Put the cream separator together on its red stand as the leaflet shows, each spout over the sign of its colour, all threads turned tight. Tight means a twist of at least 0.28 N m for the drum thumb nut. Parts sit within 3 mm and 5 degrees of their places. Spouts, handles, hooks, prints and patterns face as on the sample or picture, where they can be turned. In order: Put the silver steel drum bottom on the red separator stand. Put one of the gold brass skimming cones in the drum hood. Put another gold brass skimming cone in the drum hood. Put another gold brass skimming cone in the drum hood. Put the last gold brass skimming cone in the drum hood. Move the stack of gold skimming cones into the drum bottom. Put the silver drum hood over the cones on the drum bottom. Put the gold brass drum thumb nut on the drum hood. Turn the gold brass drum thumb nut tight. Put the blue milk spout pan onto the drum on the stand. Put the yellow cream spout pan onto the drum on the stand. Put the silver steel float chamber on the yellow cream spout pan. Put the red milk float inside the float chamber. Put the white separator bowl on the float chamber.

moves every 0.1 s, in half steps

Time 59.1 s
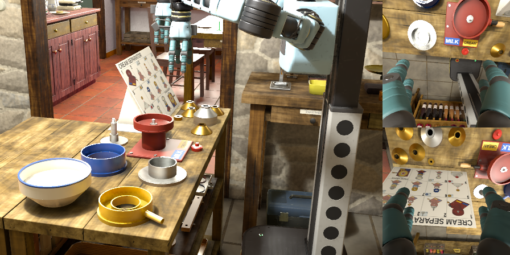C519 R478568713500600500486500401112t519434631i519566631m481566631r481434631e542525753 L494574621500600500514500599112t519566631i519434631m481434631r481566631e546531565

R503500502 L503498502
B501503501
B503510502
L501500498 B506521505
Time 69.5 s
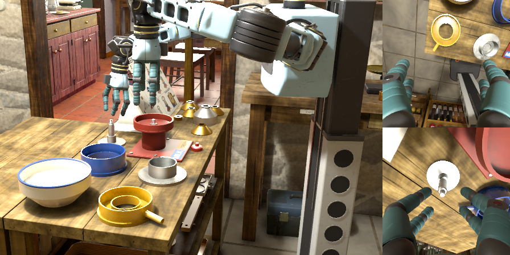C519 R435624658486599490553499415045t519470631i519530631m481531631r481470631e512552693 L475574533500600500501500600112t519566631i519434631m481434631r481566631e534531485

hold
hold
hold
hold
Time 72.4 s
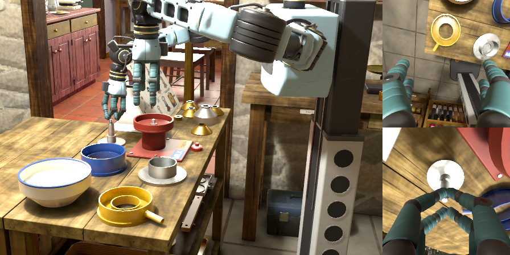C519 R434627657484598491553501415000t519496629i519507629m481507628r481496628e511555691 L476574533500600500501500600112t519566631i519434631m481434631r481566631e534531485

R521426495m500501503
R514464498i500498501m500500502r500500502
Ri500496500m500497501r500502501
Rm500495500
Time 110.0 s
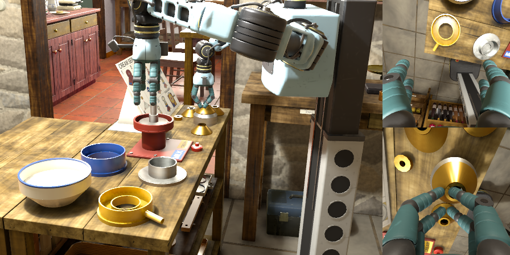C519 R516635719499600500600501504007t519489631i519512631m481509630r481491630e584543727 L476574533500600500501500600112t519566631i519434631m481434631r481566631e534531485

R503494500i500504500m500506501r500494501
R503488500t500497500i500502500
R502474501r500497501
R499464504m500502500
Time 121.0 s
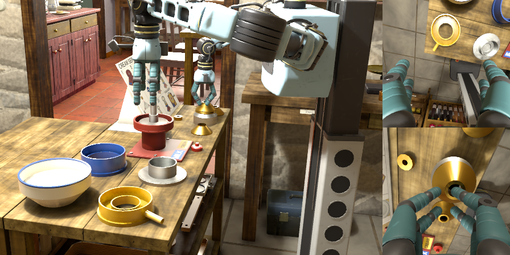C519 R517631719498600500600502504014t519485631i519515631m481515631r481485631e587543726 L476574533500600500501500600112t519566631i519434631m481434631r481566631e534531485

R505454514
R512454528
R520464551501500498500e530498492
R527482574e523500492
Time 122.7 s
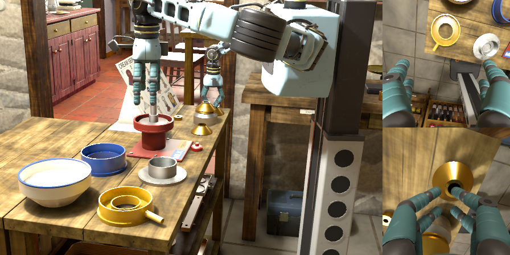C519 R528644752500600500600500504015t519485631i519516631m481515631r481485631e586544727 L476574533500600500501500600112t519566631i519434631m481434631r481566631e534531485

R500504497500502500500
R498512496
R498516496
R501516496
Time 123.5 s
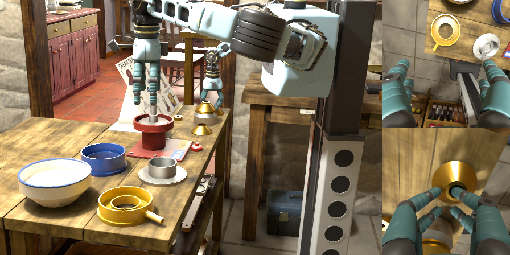C519 R528647751500600500600500503015t519485631i519516631m481515631r481485631e583545727 L476574534500600500501500600112t519566631i519434631m481434631r481566631e534531485

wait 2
Rt500506500i500495500m500496500r500505500
hold
Rt500506499i500495500m500496500r500505500
Rt500506499i500495500m500496500r500505500
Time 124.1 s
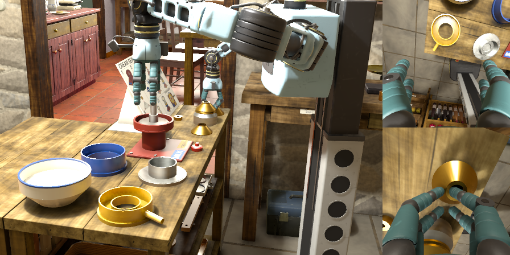C519 R528647751500600500600500503006t519490631i519512631m481511631r481489631e583545727 L476574534500600500501500600112t519566631i519434631m481434631r481566631e534531485

Rt500501500i500499500m500496501r500505500
Rm500496500r500505500
Ri500500499m500495500r500504500
Rt500505498i500491497m500494497r500506497
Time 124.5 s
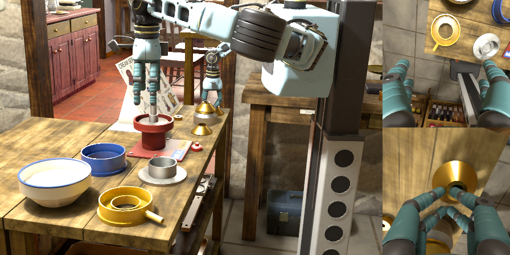C519 R528647751500600500600500503004t519491631i519511631m481507631r481494632e583545727 L476574533500600500501500600112t519566631i519434631m481434631r481566631e534531485

Rt500510495i500484493m500488493r500513493
Rt500508497i500487495m500491495r500510495
Rt500508497i500487495m500490495r500511495
Rt500508497i500485494m500488495r500512494
Rt500509496i500484492m500487493r500513493
Ri500482492m500486493r500514493
Rt500510495i500481491m500485492r500515492
Rt500511495i500480490m500484491r500516491
Rt500512494i500479489m500483490r500517490
Ri500478488m500482490r500518489
Rt500513493i500477487m500481489r500519488
R503498500t500514493i500475486m500480488r500520487
R503496500m500478488r500521487
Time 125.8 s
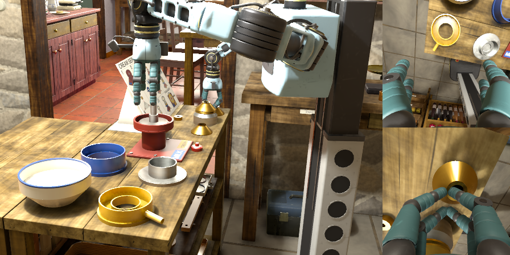C519 R528647751500600500600500503000t519494630i519510631m481506630r481496630e583545727 L476574533500600500501500600112t519566631i519434631m481434631r481566631e534531485

R503492500t500512495i500478488m500482490r500518490
R501488498t500508496i500483491m500486493r500513493
R500474497
R499458492t500509496
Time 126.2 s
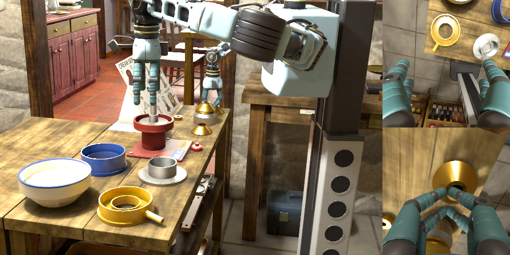C519 R528646751500600500600500503000t519494630i519509631m481506630r481495630e584545727 L476574534500600500501500600112t519566631i519434631m481434631r481566631e534531485

R496442482i500483492r500514493
R491428469t500510495i500482491m500485492r500515492
R485416449t500512494i500479489m500482490r500518490e540490489
R478410435t500514493i500477487m500480488r500520488
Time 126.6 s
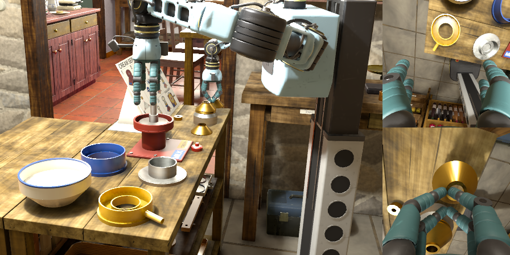C519 R526636747500600500600500503000t519494630i519509631m481506630r481495630e589542726 L476573534500600500501500600112t519566631i519434631m481434631r481566631e534531485

R473410418t500515492i500474485m500477486r500523486
R470418409t500517491i500472483m500475485r500525484
R468434405
R470452406
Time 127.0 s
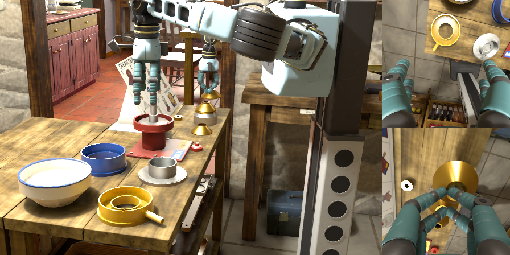C519 R521622734500600501600500503000t519494630i519509631m481505630r481495630e593541724 L476574533500600500501500600112t519566631i519434631m481434631r481566631e534531485

R472474413
R477492424
R481508441
R488514459
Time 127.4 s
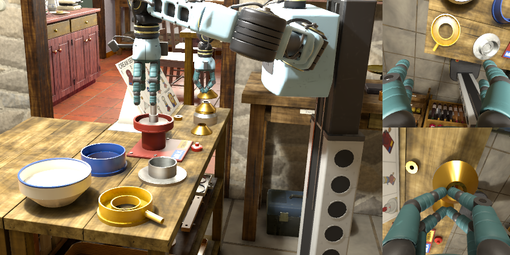C519 R517620722500600501600500503000t519494630i519509631m481505630r481495630e590541725 L476574533500600500501500600112t519566631i519434631m481434631r481566631e534531485

R493512475
hold
hold
hold
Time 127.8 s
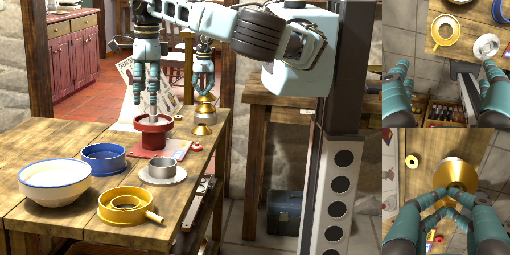C519 R516622719500600500600500503000t519494630i519509631m481505630r481495630e588542726 L476574533500600500501500600112t519566631i519434631m481434631r481566631e534531485

hold
R503504500496500505500
R503510500494500508500e510506497
R503522500e508508499
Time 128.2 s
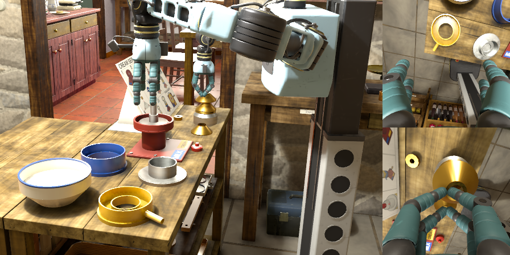C519 R516623719498600498600502503000t519494630i519509631m481505630r481495630e589542726 L476574533500600500501500600112t519566631i519434631m481434631r481566631e534531485

R503530500
R503532500
R501530498
R501524498
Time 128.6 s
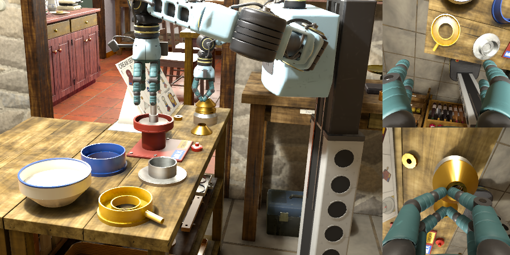C519 R516628719497600497600503503000t519494630i519509631m481505630r481495630e588543726 L476574534500600500501500600112t519566631i519434631m481434631r481566631e534531485

R501516498
R503512500
R503508500
hold
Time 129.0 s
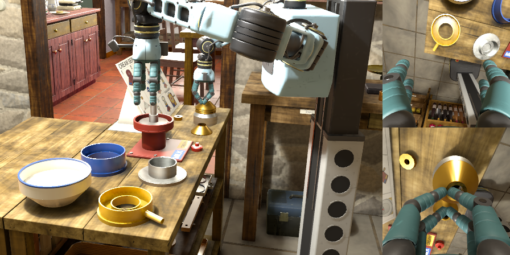C519 R516631719497600497600503503000t519494630i519509631m481505630r481495630e587543726 L476574533500600500501500600112t519566631i519434631m481434631r481566631e534531485

hold
hold
Rt500508496i500485492m500487493r500513493
Rt500499500i500501500m500501500r500501500
Rt500498500i500502500m500502500r500498500
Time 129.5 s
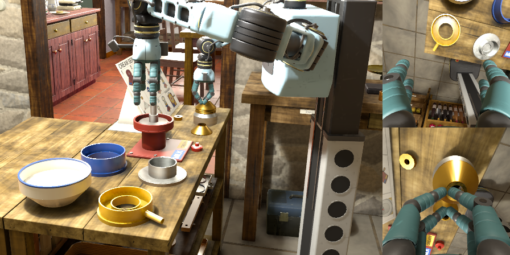C519 R516631719497600498600503503000t519494630i519509631m481506630r481495630e587543726 L476574533500600500501500600112t519566631i519434631m481434631r481566631e534531485

R501500498t500496500i500504500m500504500r500496500
Rt500493500i500505500m500505500r500493500
Rt500493500i500506499m500506500r500493500
Rt500495501i500502500m500505501
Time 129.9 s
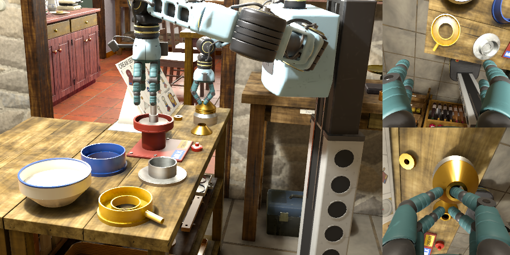C519 R516631719497600498600503503012t519487630i519515631m481512630r481489631e587543726 L476574533500600500501500600112t519566631i519434631m481434631r481566631e534531485

Rt500498501r500496501
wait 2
Rr500499500
hold
R503496500
R503492500
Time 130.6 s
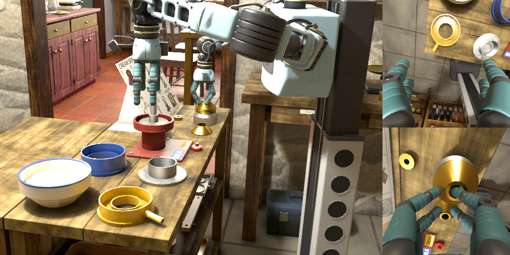C519 R516631719497600498600503503014t519485631i519515631m481514631r481485631e587543726 L476574533500600500501500600112t519566631i519434631m481434631r481566631e534531485

R501482498
R501470498
R500462493
R500462483
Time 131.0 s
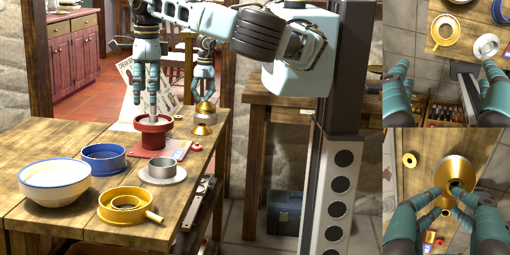C519 R516626718497600498600504503014t519485631i519515631m481514631r481485631e588542726 L476574533500600500501500600112t519566631i519434631m481434631r481566631e534531485

R498474466
R495492449501500498500
R491514431
R488538417502500497500
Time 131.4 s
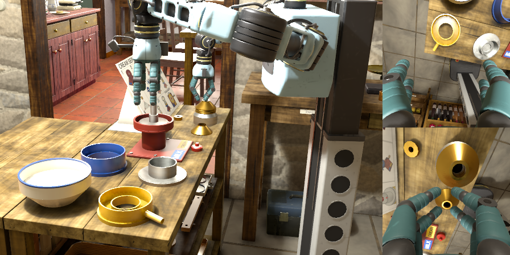C519 R515625710497600498600503503014t519485631i519515631m481514631r481485631e587542726 L476574533500600500501500600112t519566631i519434631m481434631r481566631e534531485

R488556407
R488568405502500497500
R491570414
R493566425
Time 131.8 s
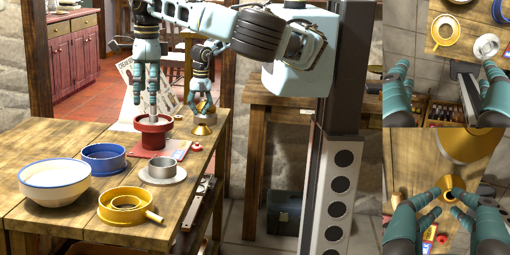C519 R513636696499600500600501503014t519485631i519515631m481514631r481485631e575546728 L476574533500600500501500600112t519566631i519434631m481434631r481566631e534531485

R495554442
R498542459500498500500
R499528474
R501516486
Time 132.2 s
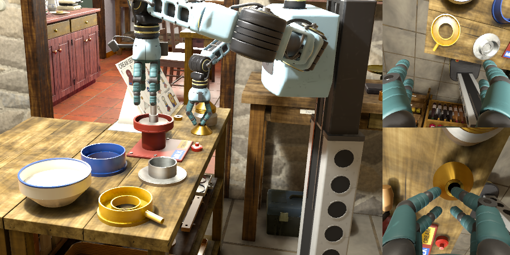C519 R512643690500600500600500504014t519485631i519515631m481514631r481485631e567550728 L476574533500600500501500600112t519566631i519434631m481434631r481566631e534531485

R502506494500500500500
hold
hold
R500506500
R499512502
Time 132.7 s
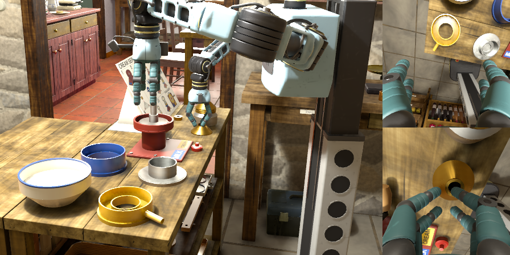C519 R512644689500600500600500504014t519485631i519515631m481514631r481485631e566550728 L476574533500600500501500600112t519566631i519434631m481434631r481566631e534531485

R499516502
R502516501
R502514501
R503510500
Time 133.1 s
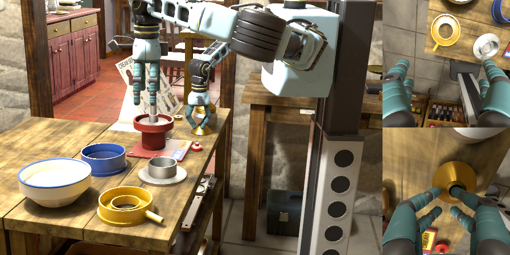C519 R512647689500600500600500504014t519485631i519515631m481514631r481485631e565551728 L476574533500600500501500600112t519566631i519434631m481434631r481566631e534531485

R503506500500500500500
hold
hold
hold
Rt500505500i500495500m500495500r500505500
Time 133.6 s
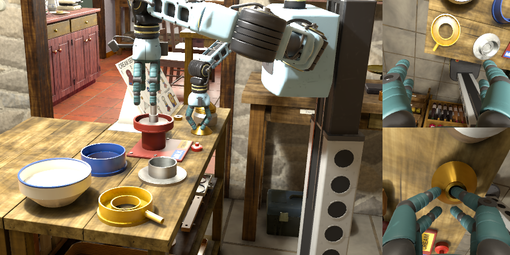C519 R512647689500600500600500504014t519485631i519515631m481514631r481485631e564551728 L476574533500600500501500600112t519566631i519434631m481434631r481566631e534531485

hold
Rt500506500i500495500m500495500r500505500
Rt500506500i500494500m500495500r500505500
Rt500501500i500494500m500495500r500505500
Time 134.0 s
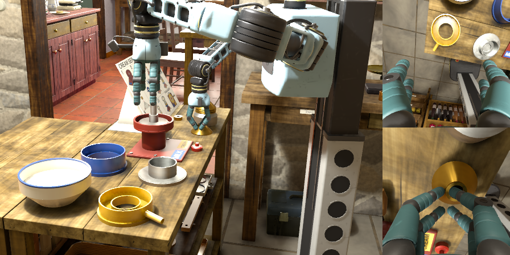C519 R512647689500600500600500504004t519491632i519511632m481508631r481491631e564551728 L476574533500600500501500600112t519566631i519434631m481434631r481566631e534531485

Ri500499499m500495500r500505500
Rt500506498i500492497m500495498r500505498
Rt500514494i500483491m500485492r500515492
Rt500520490i500473485m500476485r500524485
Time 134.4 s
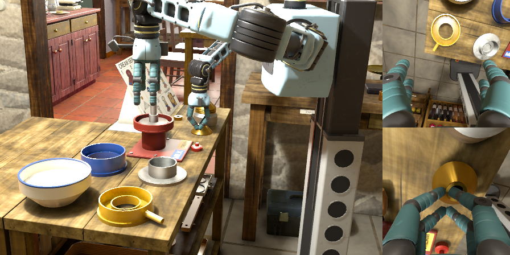C519 R512647689500600500600500504001t519493631i519510632m481505631r481494631e564551728 L476574533500600500501500600112t519566631i519434631m481434631r481566631e534531485

Rt500519489i500470482m500475483r500525483
Rt500517491
Ri500470481r500524484
Rt499515492
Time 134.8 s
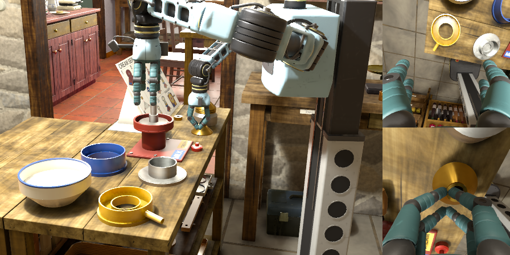C519 R512647689500600500600500504000t519495630i519510632m481505630r481495630e564551728 L476574533500600500501500600112t519566631i519434631m481434631r481566631e534531485

hold
hold
hold
hold
hold
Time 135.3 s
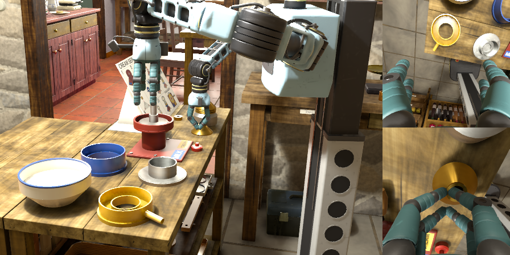C519 R512647689500600500600500504000t519495630i519510632m481505630r481495630e564551728 L476574533500600500501500600112t519566631i519434631m481434631r481566631e534531485

R500500500
R500498500
R500496500
R503492500
R503488500
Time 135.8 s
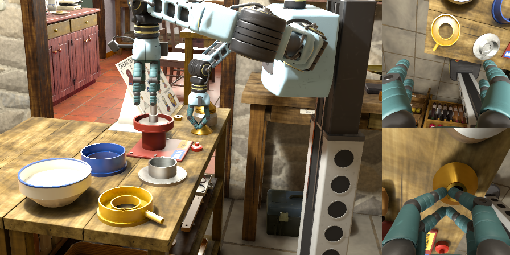C519 R512647689500600500600500504000t518495630i519509631m481505630r481495630e565551728 L476574533500600500501500600112t519566631i519434631m481434631r481566631e534531485

R503474500
R502458501
R502436507
R503420512
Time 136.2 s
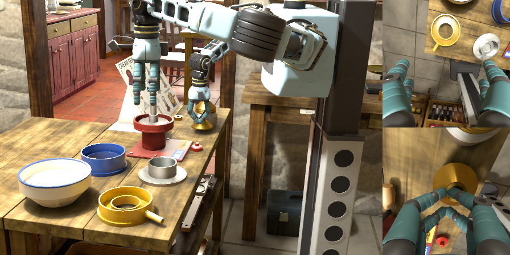C519 R512640690500600500600500504000t518495630i519509631m481505630r481495630e567549728 L476574533500600500501500600112t519566631i519434631m481434631r481566631e534531485

R506406526
R508404540i500470480
R512408558e568480498
R513420574e569488493
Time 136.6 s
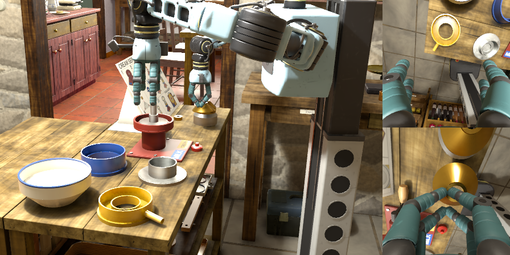C519 R513625697500600500600500504000t518494630i519509631m481505630r481495630e577545728 L476574533500600500501500600112t519566631i519434631m481434631r481566631e534531485

R515438585
R516458591
R517478589
R516492581
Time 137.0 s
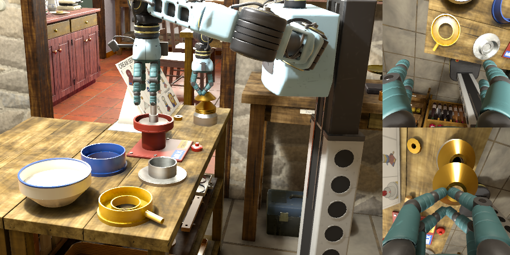C519 R515619711500600499600500504000t518494630i519509631m481505630r481495630e587543726 L476574533500600500501500600112t519566631i519434631m481434631r481566631e534531485

R512502565
R509508549
R506506529
R505504514t500515493i499470480
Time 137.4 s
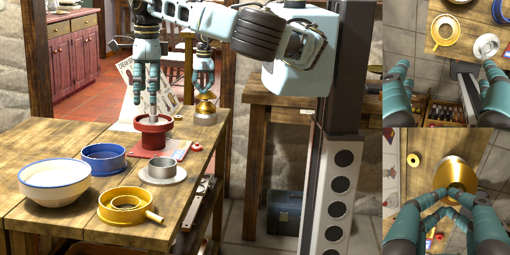C519 R516620719500600499600500504000t518494630i519509631m481505630r481495630e589543726 L476574534500600500501500600112t519566631i519434631m481434631r481566631e534531485

hold
hold
hold
R503502500506500502500
R504510498508500506500
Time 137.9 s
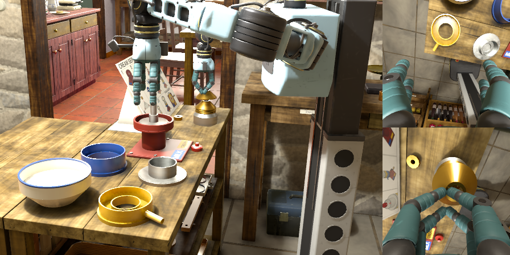C519 R516620719500600500600500504000t518494631i519508631m481505630r481495630e589542726 L476574533500600500501500600112t519566631i519434631m481434631r481566631e534531485

R502520497508500506500
R502530497
R501532498
R501530498
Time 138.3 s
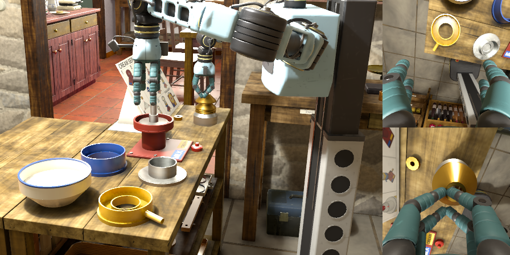C519 R516624719497600503600503504000t518493631i519508631m481505630r481495630e589542726 L476574533500600500501500600112t519566631i519434631m481434631r481566631e534531485

R503522500
R501516498
R501510498i499471481
R501508498
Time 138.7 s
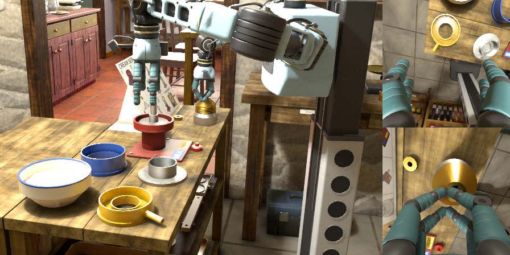C519 R516628719497600504600503504000t518493631i519508631m481505630r481495630e588542726 L476574534500600500501500600112t519566631i519434631m481434631r481566631e534531485

hold
hold
hold
Rt500512494i499477487m500481489r500519489
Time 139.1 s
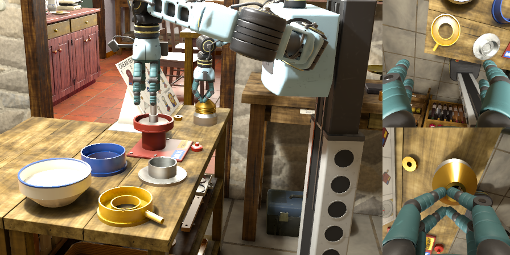C519 R516629719497600504600503504000t519493631i519508631m481505630r481495630e587542726 L476574533500600500501500600112t519566631i519434631m481434631r481566631e534531485

R503500500t500504498i500492496m500493497r500507497
Rt500499500i500501500m500501500r500499500
Rt500497500i500503500m500503500r500497500
Rt500495500i500505500m500505500r500495500
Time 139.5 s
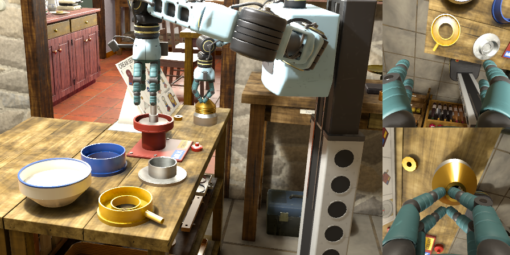C519 R516629719497600504600503504003t519491631i519510631m481507631r481492631e587542726 L476574533500600500501500600112t519566631i519434631m481434631r481566631e534531485

Rt500493500i500507500m500507500r500494500
Rt500494500i500504500r500494500
Rt500497500m500505500
hold
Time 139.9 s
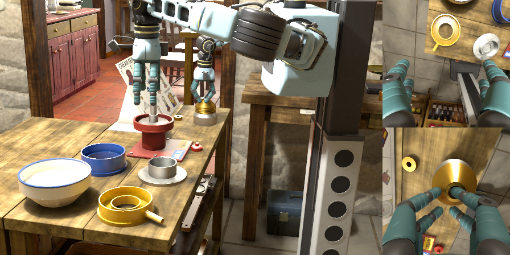C519 R516629719497600504600503504014t519485631i519515631m481513631r481487631e587542726 L476574533500600500501500600112t519566631i519434631m481434631r481566631e534531485

hold
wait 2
R501496498
R501492498
R501486498
